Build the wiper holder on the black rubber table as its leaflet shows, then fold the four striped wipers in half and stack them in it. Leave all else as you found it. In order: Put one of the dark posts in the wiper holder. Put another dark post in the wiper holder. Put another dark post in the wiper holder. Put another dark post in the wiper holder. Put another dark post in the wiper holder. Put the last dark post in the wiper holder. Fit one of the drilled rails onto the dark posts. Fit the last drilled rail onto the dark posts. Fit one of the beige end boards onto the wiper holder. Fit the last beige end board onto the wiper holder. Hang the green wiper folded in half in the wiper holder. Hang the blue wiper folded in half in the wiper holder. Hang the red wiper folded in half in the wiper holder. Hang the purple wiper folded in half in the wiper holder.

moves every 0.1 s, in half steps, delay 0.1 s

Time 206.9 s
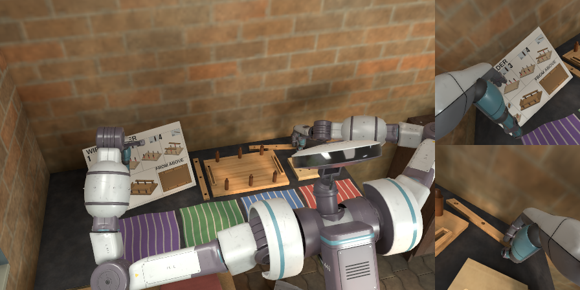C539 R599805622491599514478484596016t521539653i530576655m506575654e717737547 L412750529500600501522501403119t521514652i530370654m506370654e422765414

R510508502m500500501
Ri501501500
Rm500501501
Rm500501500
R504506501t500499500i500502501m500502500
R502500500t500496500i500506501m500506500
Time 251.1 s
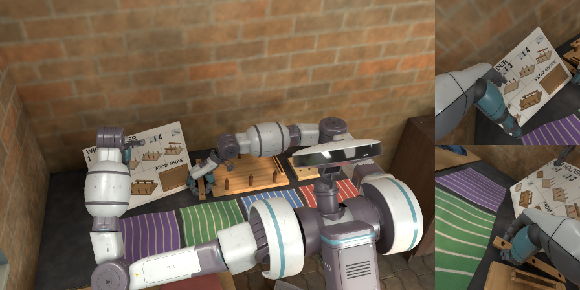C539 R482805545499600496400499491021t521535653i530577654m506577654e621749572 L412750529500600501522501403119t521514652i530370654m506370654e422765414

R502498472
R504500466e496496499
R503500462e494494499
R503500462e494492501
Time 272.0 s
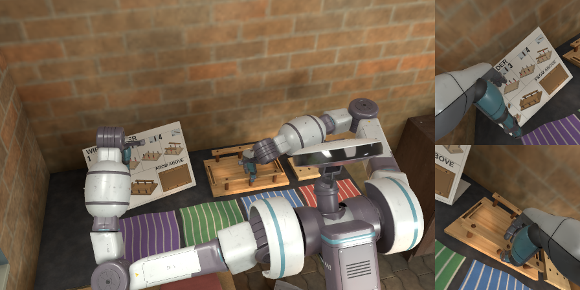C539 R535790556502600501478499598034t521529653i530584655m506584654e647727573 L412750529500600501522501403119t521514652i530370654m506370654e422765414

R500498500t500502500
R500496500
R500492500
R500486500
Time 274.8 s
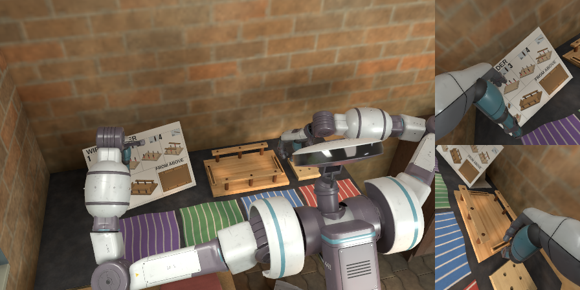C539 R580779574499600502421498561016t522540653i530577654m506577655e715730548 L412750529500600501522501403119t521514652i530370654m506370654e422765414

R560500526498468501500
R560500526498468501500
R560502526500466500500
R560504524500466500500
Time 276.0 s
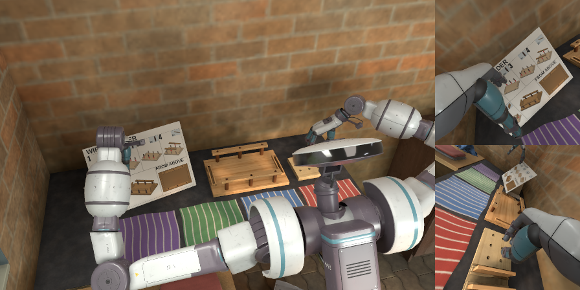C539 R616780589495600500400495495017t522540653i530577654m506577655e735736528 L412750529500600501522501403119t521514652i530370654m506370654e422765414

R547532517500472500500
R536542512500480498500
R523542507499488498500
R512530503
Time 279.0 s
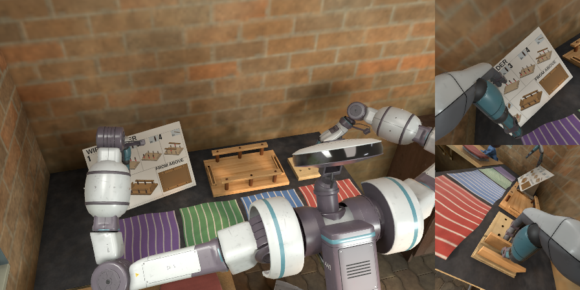C539 R626797593496600499403496477017t522540653i530577654m506577655e735742528 L412750529500600501522501403119t521514652i530370654m506370654e422765414

Ri500496500m500495500
Rt500503501i500496500m500495500
Rt499503501i500496500m500495500
Rt499503500i500496500m500495500
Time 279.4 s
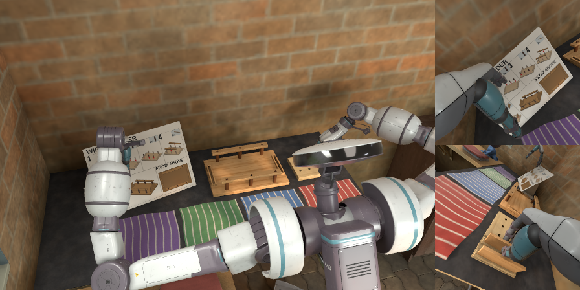C539 R626797593496600499403496477009t522543653i530572654m506572655e735742528 L412750529500600501522501403119t521514652i530370654m506370654e422765414

Rt500501500i500495500m500499500
Ri500495500m500500499
Rt500505499i500499500m500497499
Rt501511497i500497498m500495498
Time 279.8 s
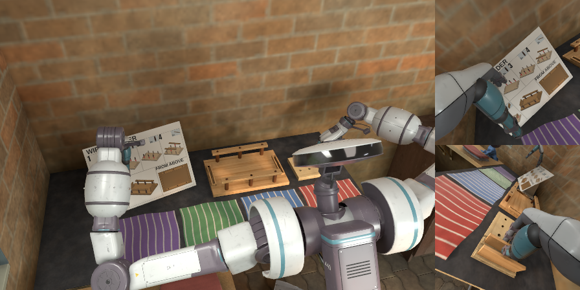C539 R626797593496600499403496477006t521543654i530568655m506569655e735742528 L412750529500600501522501403119t521514652i530370654m506370654e422765414

Rt501516495i500494497m500494498
Rt501516494i500492496
R502500500t501515495m501494497
Ri499491496m501493497
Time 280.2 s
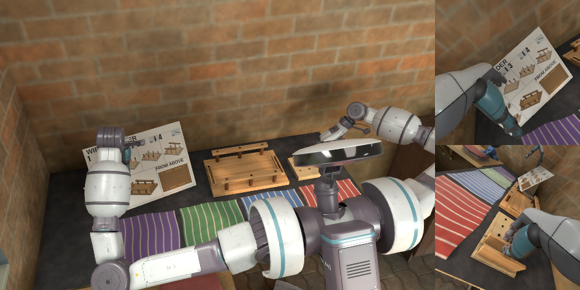C539 R626797593496600499403496477003t522545653i530569654m505569655e735742528 L412750529500600501522501403119t521514652i530370654m506370654e422765414

Ri499491497
hold
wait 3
R500498500
R500494500
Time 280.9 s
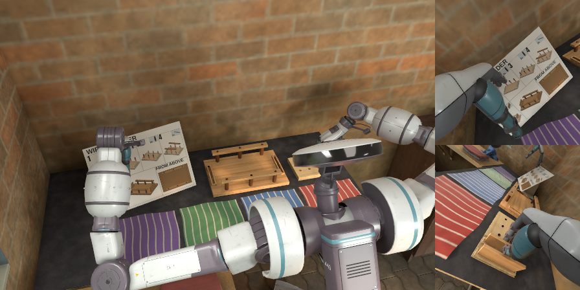C539 R627797593496600499403496477003t521545653i530568654m506569655e736742528 L412750529500600501522501403119t521514652i530370654m506370654e422765414

R500492500
R500490500
R500488500
R500486500
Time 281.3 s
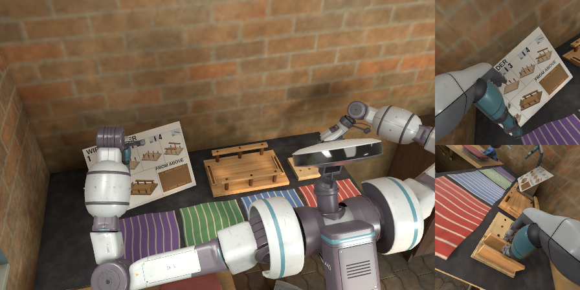C539 R627795593496600499403496477003t521545653i530568654m506568655e736741528 L412750529500600501522501403119t521514652i530370654m506370654e422765414

R500486500
R502488500
R502488500
R500488500
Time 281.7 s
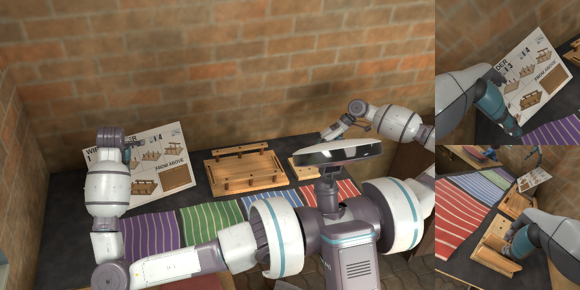C539 R627793593496600499403496477003t522545653i530568654m506568655e736741528 L412750529500600501522501403119t521514652i530370654m506370654e422765414

R498488500
R500488500
R500488500
hold
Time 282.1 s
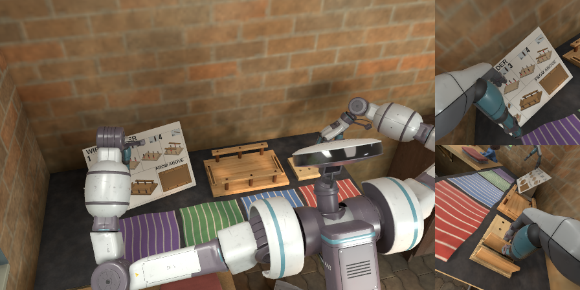C539 R627790593496600499403496477003t522545653i530568654m506568655e736740528 L412750529500600501522501403119t521514652i530370654m506370654e422765414

R500496500
hold
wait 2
R496492499
R492484498
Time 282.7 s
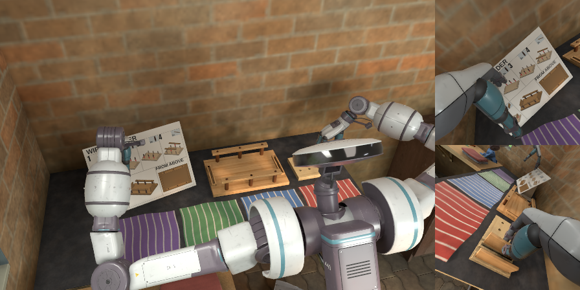C539 R627789593496600499403496477003t522545653i530568654m506568655e736740528 L412750529500600501522501403119t521514652i530370654m506370654e422765414

R484474498
R476472498
R460474497
R446484494e477490528
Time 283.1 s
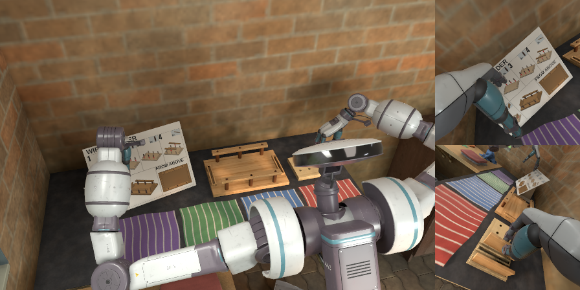C539 R624785593496600499403496477003t522545653i530568654m506568655e734739529 L412750529500600501522501403119t521514652i530370654m506370654e422765414

R436492491e472490533
R432496490e470494534
R430498492e465498537
R430500490e465498535
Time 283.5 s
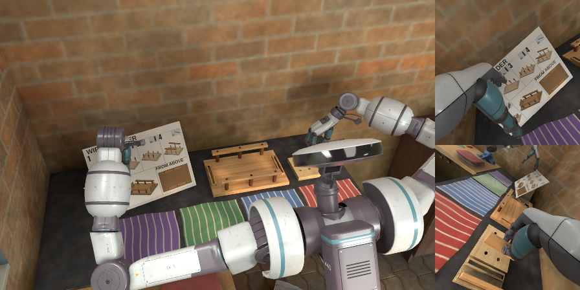C539 R612783592496600499403496477003t522545653i530568654m506568655e729738536 L412750529500600501522501403119t521514652i530370654m506370654e422765414

R430500490
R430500490
R430500490
R432500492e459496536
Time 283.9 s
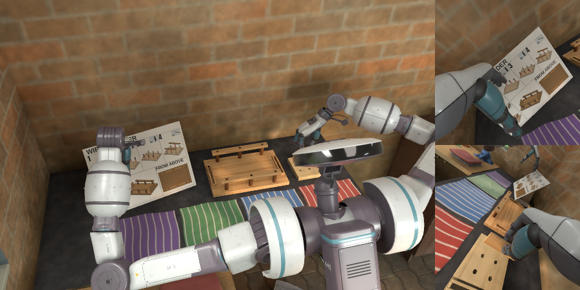C539 R598783590496600499403496477003t522545653i530568654m506568655e721737543 L412750529500600501522501403119t521514652i530370654m506370654e422765414

R432498492e459492534
R432498492e457494533
R430498492e455496533
R434504491e456498531
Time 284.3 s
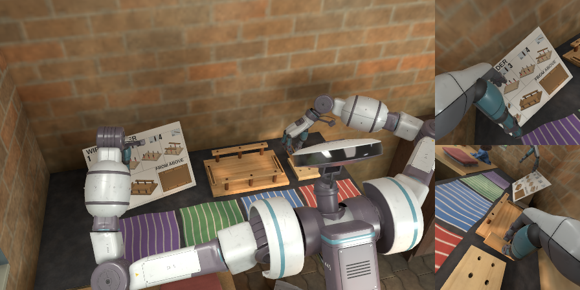C539 R584782588496600499403496477003t522545653i530568654m506568655e712736550 L412750529500600501522501403119t521514652i530370654m506370654e422765414

R446508492
R460514495
R476518497
R486514499
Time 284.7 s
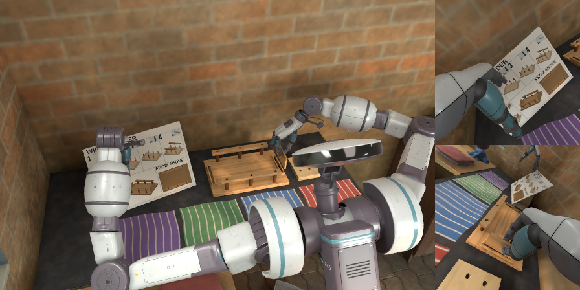C539 R572784587496600499403496477003t522545653i530568654m506568655e704737556 L412750529500600501522501403119t521514652i530370654m506370654e422765414

R492506498
hold
hold
hold
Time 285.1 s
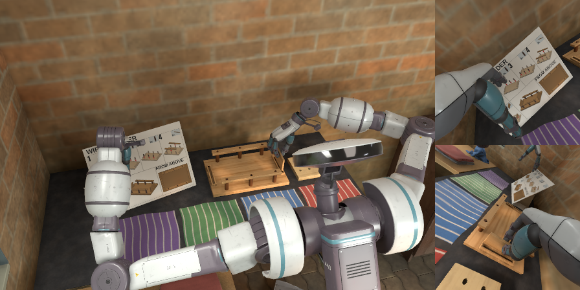C539 R570786586496600499403496477003t522545653i530568654m506568655e703738557 L412750529500600501522501403119t521514652i530370654m506370654e422765414

R502502500
R501504502500498500500
R500506502502496499500
R500506502t500514496m501493497
R500506500502498499500
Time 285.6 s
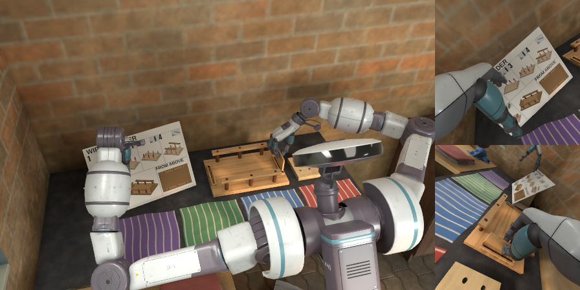C539 R571787587496600500403496476003t522545653i530568654m506568655e703738557 L412750529500600501522501403119t521514652i530370654m506370654e422765414

R501506502502498499500
hold
R500504502
hold
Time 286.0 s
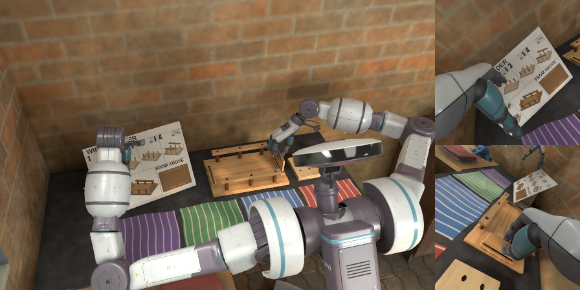C539 R571788587497600501403497475003t521545653i530568654m506568655e702738557 L412750529500600501522501403119t521514652i530370654m506370654e422765414

R500502500
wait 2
R500502500
R500504500
R500506500
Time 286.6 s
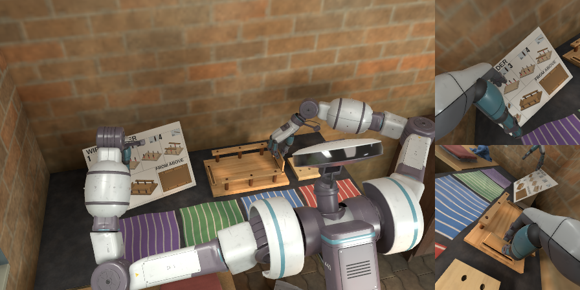C539 R571788587497600501403497475003t521545653i530568654m506568655e702738557 L412750529500600501522501403119t521514652i530370654m506370654e422765414

R500508500
R500508500
R500508500
R500506500
